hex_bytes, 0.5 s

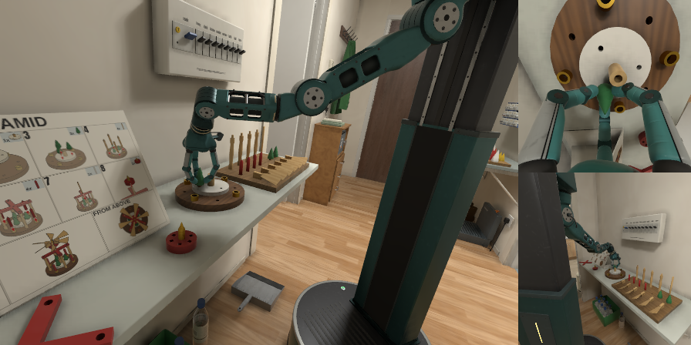R -159 284 735, 1 100 0, 48 0 -88, 23, tips 0 -20 152, 18 11 152, -16 9 151. Base. Camera 1112, 3 32 95, 100 -9 0

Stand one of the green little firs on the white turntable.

8007FF822800800800C6680076681488C85581A771846819800800800
